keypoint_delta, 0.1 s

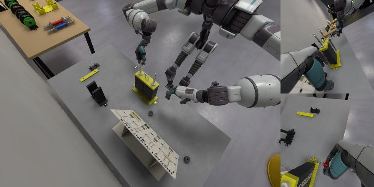R 39 727 690, 19 60 -78, -49 74 46, 7, tips 21 39 153, 24 76 155, 9 55 78. L 248 711 374, -15 99 8, 89 17 -41, 66, tips 22 -15 153, 30 -101 154, 5 -102 155. Base. Camera 881, 3 87 50, 100 -3 0

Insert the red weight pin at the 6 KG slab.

R542514477508492500517484492t504517495i503482494m500500501 L500501500501500500500500500t500501500i500500500m500501500 B500500500
